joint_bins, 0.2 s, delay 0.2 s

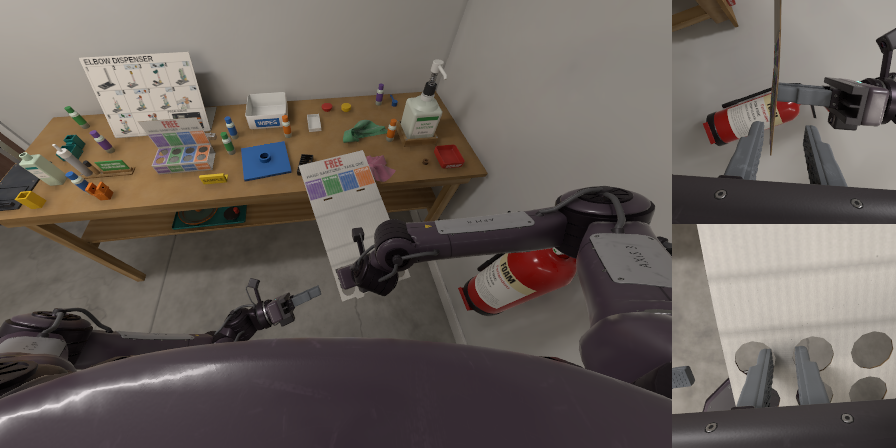R joints 69 34 -107 119 -55 -50 -39, 374 -45 89, 40 14 -90, 34 -94 0, 19. L joints 25 47 -107 85 51 42 -64, 319 55 76, 39 -92 10, -41 -7 91, 35. Torso joints 823. Base. Head 0 57. Camera 121 2 721, 54 0 -84, 0 -100 0

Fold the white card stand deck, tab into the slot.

128 128 128 129 128 127 129 33 128 128 128 129 128 128 127 82 128 158 127 130 128 128
